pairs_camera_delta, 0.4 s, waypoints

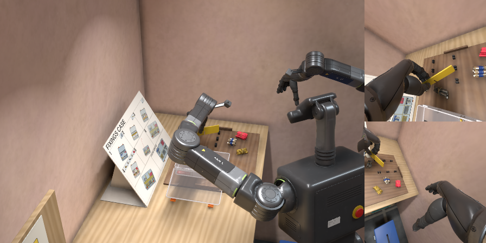R 440 -103 1873, 1 84 55, -44 -49 75, 96, tips 15 -12 123, 21 106 124, 4 106 125, -13 107 122, -28 104 102. L 78 35 1976, -1 83 55, 28 53 -80, 0, tips 15 -39 124, 24 -52 125, 6 -53 125, -10 -43 56, -22 -42 51. Camera 1221, -1 -84 -55

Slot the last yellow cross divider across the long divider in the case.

R: position x=+0 y=+0 z=+0 | L: position x=-13 y=+36 z=-59 rotation rx=+0.1 ry=-24.0 rz=-15.1 thumb thumb_x=+1 thumb_y=-7 thumb_z=-3 index index_x=-1 index_y=+5 index_z=-2 middle middle_x=-1 middle_y=+3 middle_z=-2 ring ring_x=+0 ring_y=+0 ring_z=+0 little little_x=+0 little_y=+0 little_z=+0
